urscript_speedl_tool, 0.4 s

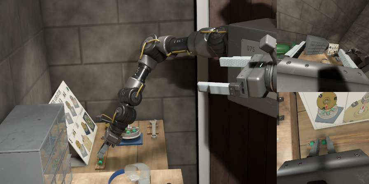R -209 824 1711, -56 83 -2, -4 0 100, 23. L 154 269 932, -83 7 56, 53 -22 82, 110. Base. Camera 865, -2 31 95, 100 6 0

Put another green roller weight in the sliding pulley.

speedl(in_tool([-0.004, 0.000, 0.011, 0.00, 0.00, -0.01]), a=5) # right
rq_move(255) # right
speedl(in_tool([0.000, 0.000, 0.000, 0.00, 0.00, 0.00]), a=5) # left
rq_move(0) # left
set_base([0.000, 0.000, 0.000])
